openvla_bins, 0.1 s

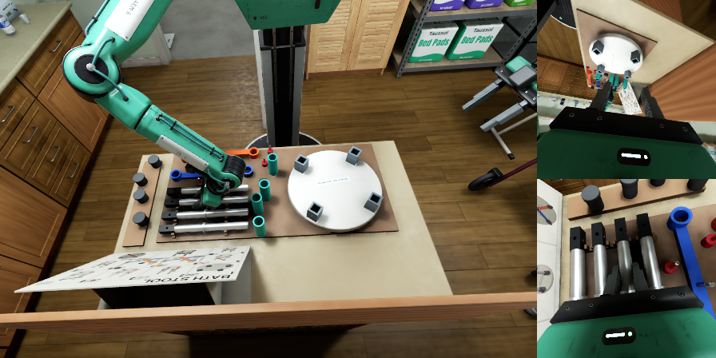R -232 73 845, -63 44 64, -4 -84 54, 22. L 484 -146 602, -59 55 59, 22 81 -54, 56. Base. Camera 766, -5 -54 -84

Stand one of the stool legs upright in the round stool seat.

128 128 127 128 128 128 0 128 128 128 128 128 128 130 128 128 128
